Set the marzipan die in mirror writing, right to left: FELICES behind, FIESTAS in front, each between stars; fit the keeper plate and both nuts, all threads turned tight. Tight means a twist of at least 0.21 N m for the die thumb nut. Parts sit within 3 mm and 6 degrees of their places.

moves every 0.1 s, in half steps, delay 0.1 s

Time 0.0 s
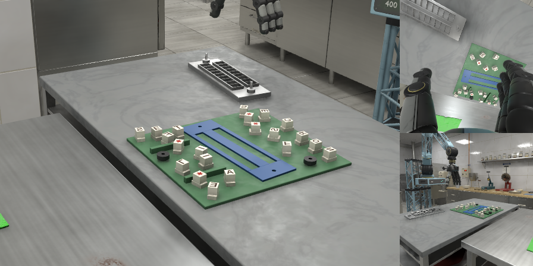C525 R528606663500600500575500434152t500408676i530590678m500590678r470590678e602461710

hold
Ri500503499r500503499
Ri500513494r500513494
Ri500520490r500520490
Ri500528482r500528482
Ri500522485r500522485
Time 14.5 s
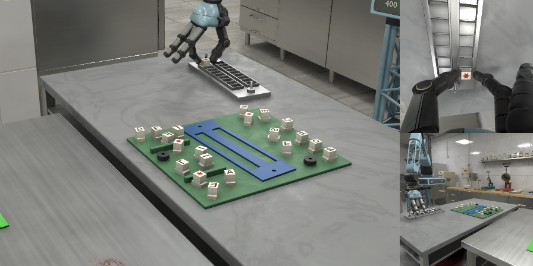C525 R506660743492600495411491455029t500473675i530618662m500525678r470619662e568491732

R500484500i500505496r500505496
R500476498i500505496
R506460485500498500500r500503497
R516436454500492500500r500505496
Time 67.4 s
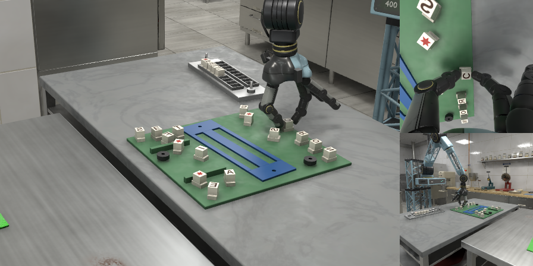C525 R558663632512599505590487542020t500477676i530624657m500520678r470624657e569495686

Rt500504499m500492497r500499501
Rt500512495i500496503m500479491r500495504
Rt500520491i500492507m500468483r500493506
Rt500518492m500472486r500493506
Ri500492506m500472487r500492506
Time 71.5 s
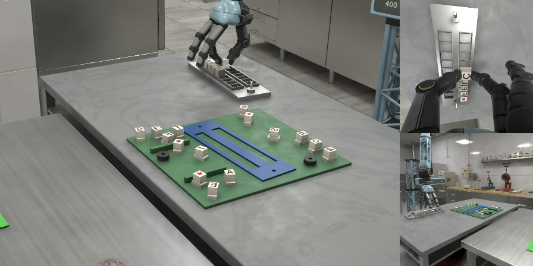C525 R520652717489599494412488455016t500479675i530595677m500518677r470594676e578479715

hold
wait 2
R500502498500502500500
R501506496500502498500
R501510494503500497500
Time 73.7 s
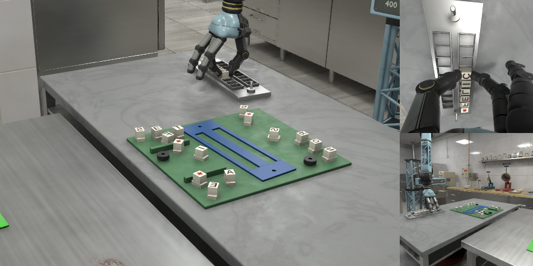C525 R520661716491600496411490456016t500479675i530595677m500518677r470594676e571486713

hold
hold
Rt500510497m500485495
Rt500501500m500498500
Rt500499500m500501500
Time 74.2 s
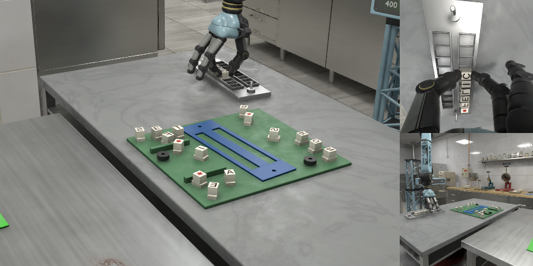C525 R520661716491600496411490456017t500478675i530595677m500518678r470594676e571486713

hold
Rt500499499m500500499
Rm500500499
Rt500498500i500502499m500501500r500502499
Rm500501500
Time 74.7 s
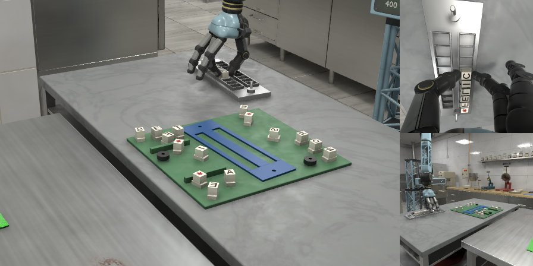C525 R520661716491600496411490456021t500476675i530595677m500520677r470594676e571486713

Rm500501500
hold
Ri500511494m500501500r500511494
R500498500i500517490m500502500r500519489
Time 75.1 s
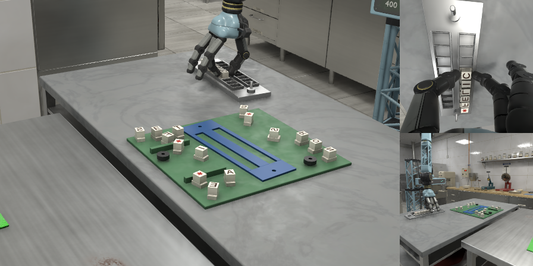C525 R520661716491600496411490456023t500475675i530598675m500521677r470597674e571486714

R500496500i500516490r500518490
R500494500i500516489m500502501r500513492
R500486500i500512491r500510493
R500476500i500510493r500509493
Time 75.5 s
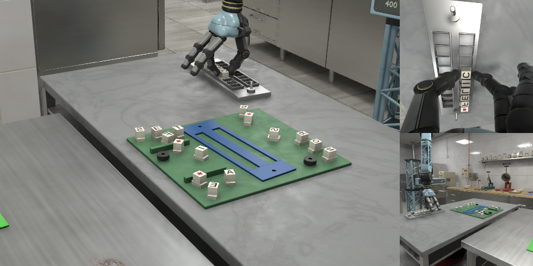C525 R520659716491600496411490456025t500475675i530618662m500524678r470617663e572484713

R503460486500494500500i500506495r500507494
R509436455500482500500r500504496
R516436420500466500500t500499501r500502498
R524464390500452500500i500501499
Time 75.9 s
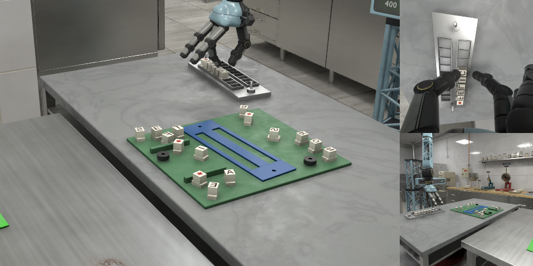C525 R521648707491599494418490444026t500475675i530624657m500524678r470624657e581476708

R523492376500442500500
R522500372498438500500e507500456
R525498370498436500500
R527498369498438501500
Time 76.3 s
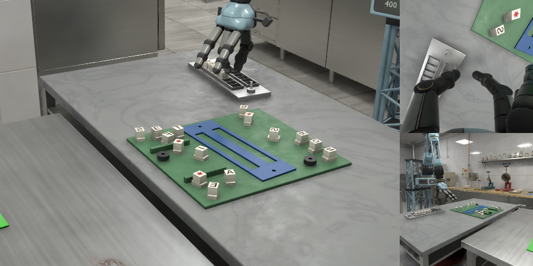C525 R526647680495599491451489414027t500474676i530624657m500524678r470624657e583476699

R523502376498446501500
R522506390498458500500
R518516412498472500500
R512530443498486500500
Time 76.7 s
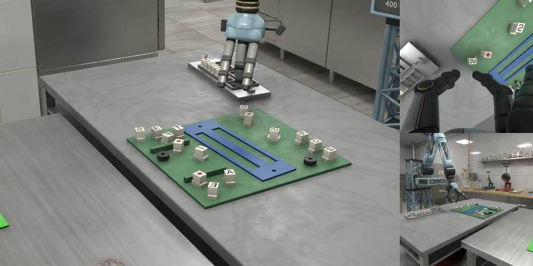C525 R531648656498599489482489402027t500474676i530625657m500524678r470624657e583479689

R503534472
R500526492
R500514498
hold
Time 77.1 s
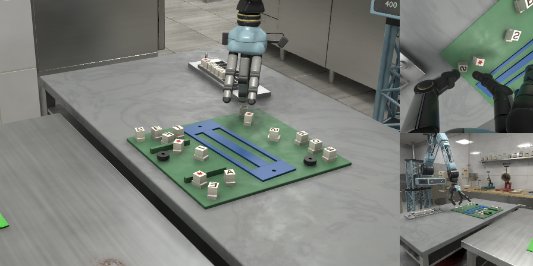C525 R531654652498599489483488402027t500474676i530625657m500524678r470624657e579483686

hold
hold
hold
R499510506t500498500m500502500
R496522509
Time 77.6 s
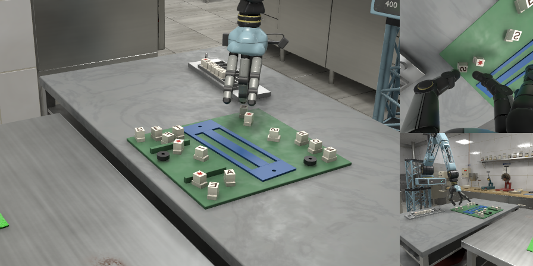C525 R531654652498599488483488402027t500474676i530625657m500524678r470624657e579483687

R494534507
R497538503
R500530500
R500514500500500502500
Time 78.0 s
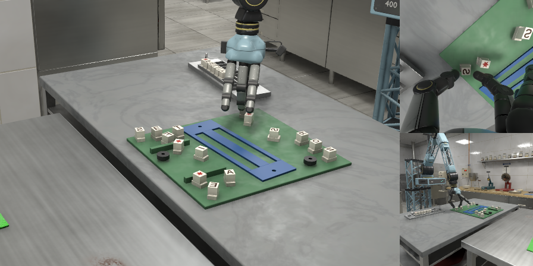C525 R530661653498599488483488402030t500472676i530625657m500526678r470624657e574488686

R500504500
hold
hold
R500500500t500504500m500496500
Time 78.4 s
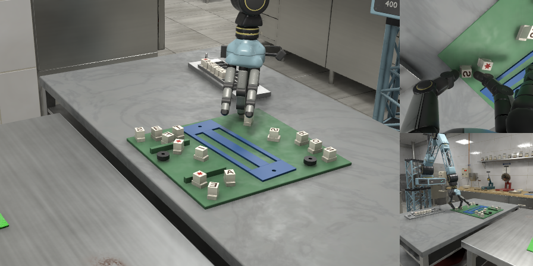C525 R530662653498599488483488402030t500472676i530625657m500526678r470624657e574489686

Rt500506500m500494500
hold
Rt500503499m500496499
Rt500510496i500496504m500485494r500496504
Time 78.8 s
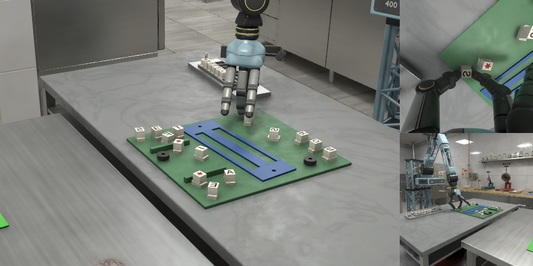C525 R530662653498599488483488402021t500477676i530625657m500521678r470624657e574489686

Rt500514495i500493506m500479492r500493506
Rt500514495i500493506m500480492r500493506
Rt500515494i500492506m500478491r500492506
Ri500492506m500479491r500492506
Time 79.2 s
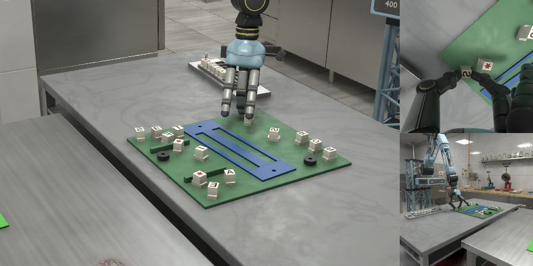C525 R530662653498599488483488402016t500479675i530617663m500518677r470617663e574489686

Rt500514495i500492506m500480492r500492506
R500490500i500492505r500492505
R500474500t500513495i500492505r500492505
R500448508500506500500i500492505r500492505
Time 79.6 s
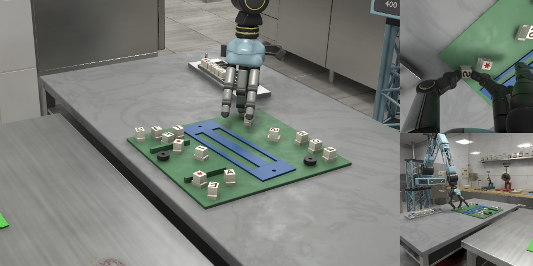C525 R530660653498599488483488402016t500479675i530607670m500518677r470607670e575487687

R499418520500518500500i500492505r500492505
R496418548500534500500i500493504m500481492r500493504
R493448585500548498500
R489480609500558498500
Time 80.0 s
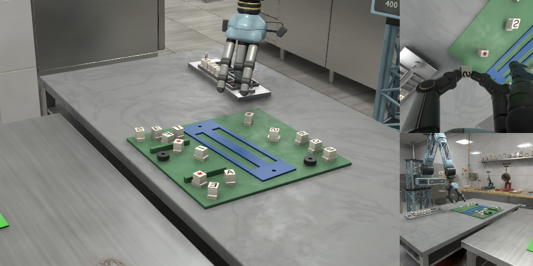C525 R530645664495599489461488409016t500479675i530599675m500518677r470599675e585476692

R486496618500564500500
R489498617500566500500
R489498617500564498500i500499500r500498500
R486502612500554500500
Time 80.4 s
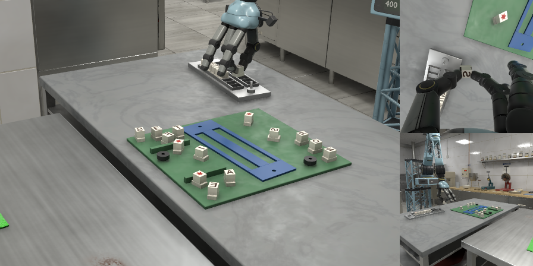C525 R527644689490599492423488438016t500479675i530598675m500518677r470598675e586473701

R489508600500542500500i500499500r500498501
R493520577502526500500i500497501r500498501
R494532546502510500500
R497534520
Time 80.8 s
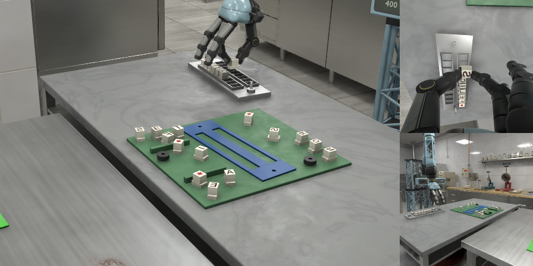C525 R525648706489599494411487456016t500479675i530596676m500518677r470595676e582475708

R500524506
R502510500
hold
hold
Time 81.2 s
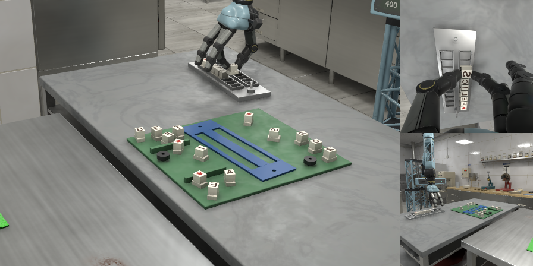C525 R525652707489599494412487455016t500479675i530595676m500518677r470595676e580477709

R500500500
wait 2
R499506498499500496500e493508488
R497512495498498493500
R497518495499498496500
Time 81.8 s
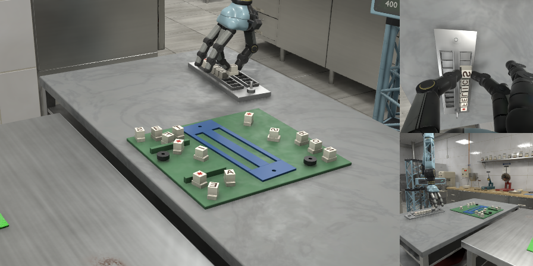C525 R525653706491599494412489455016t500479675i530595676m500518677r470595676e579479708

R498518500500500498500
R500518500
R500518500
R500516502
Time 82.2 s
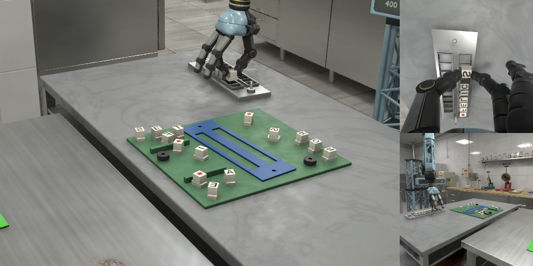C525 R525657706492600494411490454016t500479675i530595676m500518677r470595676e575482708

R502514500
R500512498
R500510500
R500506500
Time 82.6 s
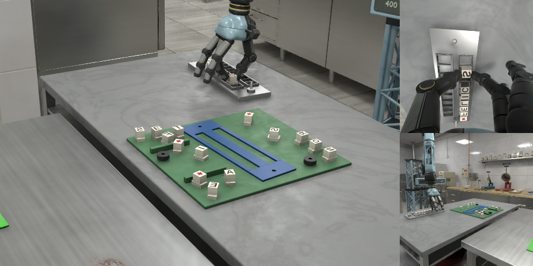C525 R525660706492600494411490455016t500479675i530595676m500518677r470595676e573484709

R500504500
hold
hold
hold
Rt500507498m500490497
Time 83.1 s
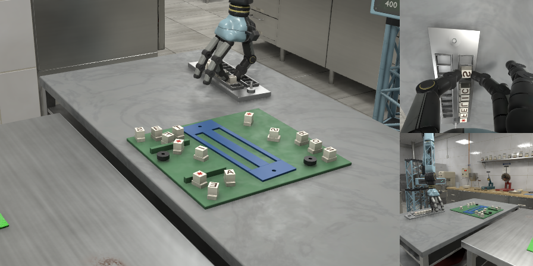C525 R525661706492599494411490455017t500479675i530595676m500519678r470595676e573484709

R500502500t500501500m500499500
Rt500499500m500501500
hold
Rt500499500m500500499
Rt500499500m500501500
Rt500496500m500503500
Rt500495500m500504500
Rt500497500i500502499m500503500r500502499
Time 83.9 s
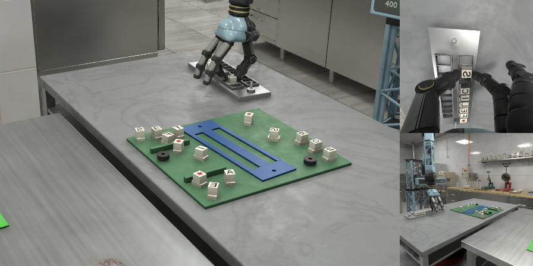C525 R525661706492599494411490455023t500476676i530595676m500522678r470595676e573484709

Rt500498500i500515492m500502500r500515492
Ri500520489r500517491
Ri500520488r500516490
Ri500515489m500501500r500516489
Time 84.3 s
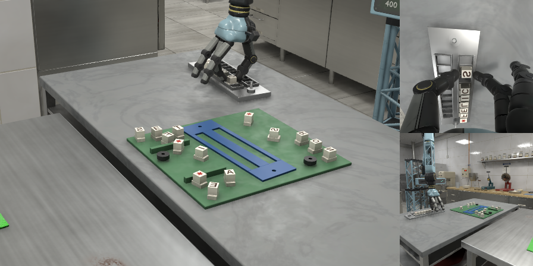C525 R525661706492599494411490455028t500473676i530610668m500525678r470609669e573484709

Ri500510491r500513490
R500496498i500507494r500510492
R500492498
R502484500i500503498r500504496
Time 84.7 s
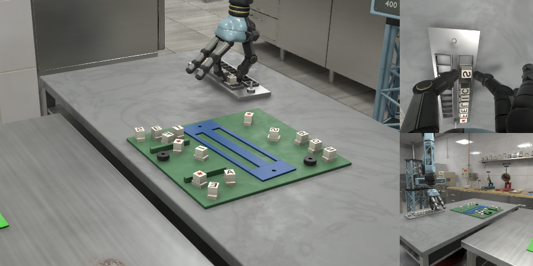C525 R525660706492599494411490455029t500473676i530623658m500525678r470621660e573484709

R502474500
R502456482500494500500
R507434450500482500500r500505496
R513438415500470500500
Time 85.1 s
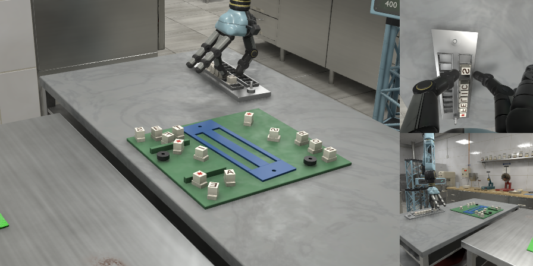C525 R525653703492599493413490451029t500473676i530625657m500525678r470621660e580477705

R518468387500460500500r500503497
R518494372501452502500
R517500368500446502500
R519498367500446502500
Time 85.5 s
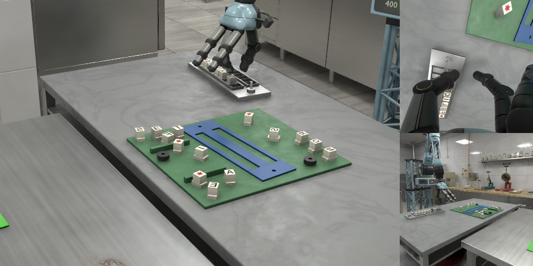C525 R528647679493599491433489427029t500473676i530625657m500525678r470625657e585475694

R519498369500448502500
R518502374498456501500
R516506387498466501500
R513516415498476500500
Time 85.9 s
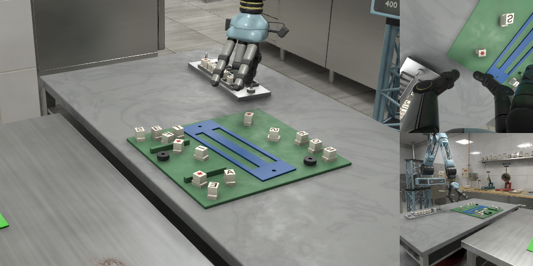C525 R532647651496599489463488408029t500473676i530625657m500525678r470625657e586478682

R508530444
R503536474
R500524492
R502512500
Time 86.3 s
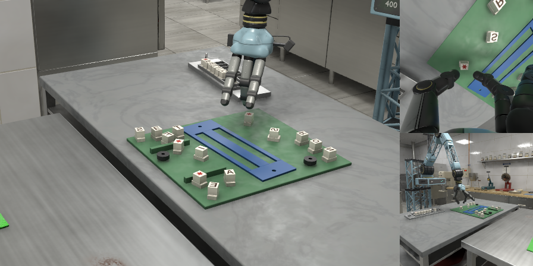C525 R533653640497599489470488405029t500473676i530625657m500525678r470625657e583483677

hold
hold
hold
R501510502500500502500
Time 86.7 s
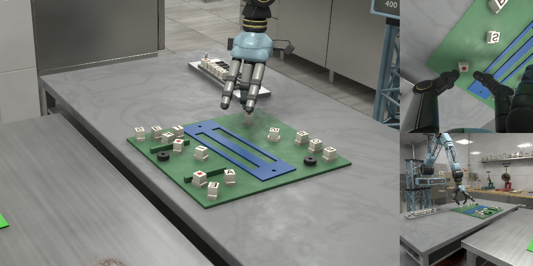C525 R533654641497599488470488405029t500473676i530625657m500525678r470625657e583483677

R505524503
R503536503
R501540502
R500530500
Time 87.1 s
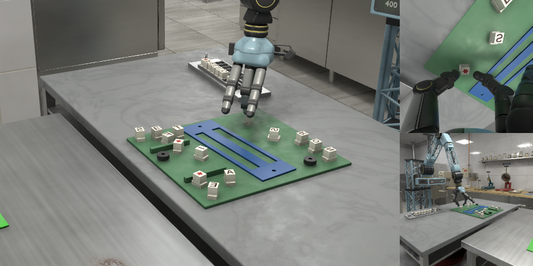C525 R534659641496599488470488405029t500473676i530625657m500525678r470625657e579488676

R500516500
R500506500
hold
hold
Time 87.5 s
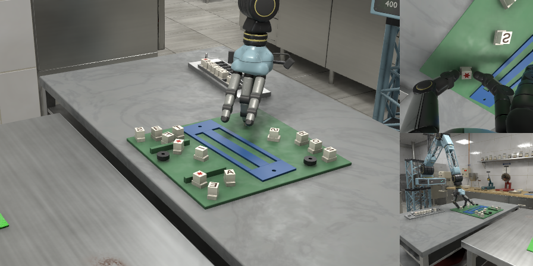C525 R534663641496599488470488405029t500473676i530625657m500525678r470625657e578489676

hold
Rt500503500m500497500
Rt500505500m500496500
hold
Rt500505500m500496500
Rt500501500m500499500
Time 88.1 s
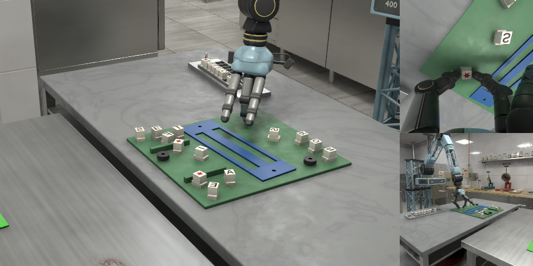C525 R534663641496599488470488405021t500477676i530625657m500522678r470625657e578489676

Rt500507498i500498501m500490497r500497502
Rt500515494i500495504m500476490r500493506
Rt500523490i500492506m500466484r500493506
Rt500520491i500492506m500470486r500492506
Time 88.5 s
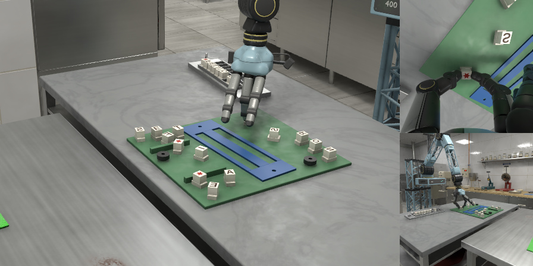C525 R534663641496599488470488405016t500479675i530620660m500518677r470620661e578489676

Rt500520492i500492506m500472488r500492506
Rt500518493i500492506m500474489r500492506
Rt500517493i500492505m500475489r500492505
R502490500t500516494i500492505m500476490r500492505
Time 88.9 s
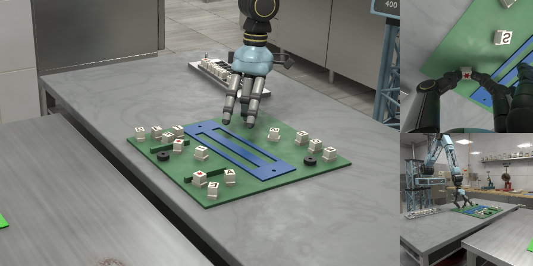C525 R534663641496599488470488405016t500480675i530611668m500519677r470610668e578489676

R502472500t500515494i500492505m500477490r500492505
R499444510500506500500i500492505m500478491r500492505
R497414526500516500500i500492504r500492504e558438517
R494416556500528500500t500514495i500492504m500479492r500493503e559438527
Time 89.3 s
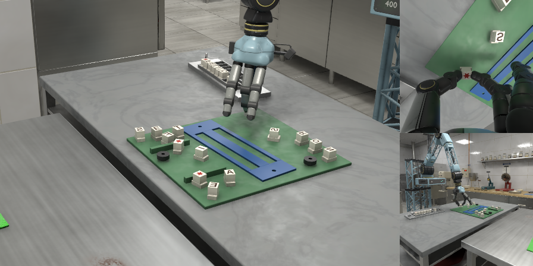C525 R534651644495599488465487407016t500480675i530601673m500519677r470601674e585481678

R491452593500540500500i500493503r500495502e533458541
R484484622500550498500r500496502e509476548
R483496630500554498500e498484547
R488498627502554500500m500480492e497488545
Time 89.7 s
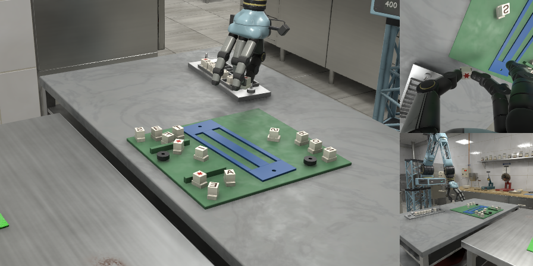C525 R531645667492599490435487425016t500479675i530595676m500519677r470595676e589474688

R488498627502554500500t500513495m500481492e497490545
R486500620500546500500e493496544
R486506610500536500500m500482493e487500542
R489518582502524500500e479510536
